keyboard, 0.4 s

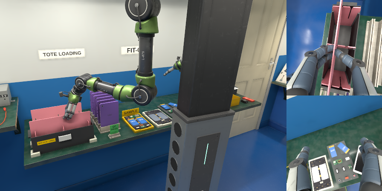R 253 424 1520, -20 76 62, 97 6 25, 126, tips 0 -75 146, 12 74 147, -12 74 147. L -412 546 1012, -33 88 -34, -52 13 84, 0, tips 0 7 144, 12 -6 146, -12 -6 146. Base. Camera 1542, 1 37 93, 100 -3 0

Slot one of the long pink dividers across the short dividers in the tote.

L> d5 f3 w2 k1 j2
